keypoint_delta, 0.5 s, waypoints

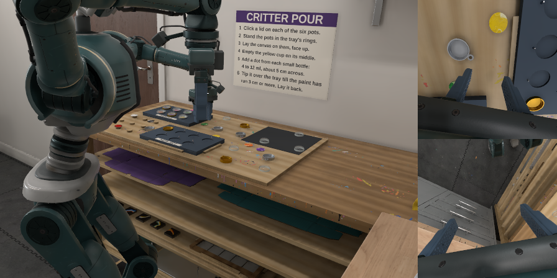R -14 198 760, 0 100 0, -5 0 100, 110. L -17 433 1459, -1 100 -1, -78 -1 -62, 53. Base. Camera 500, 1 34 94, 100 -2 0

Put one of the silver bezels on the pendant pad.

R500500500 L564521517540500474465500524 B500500500
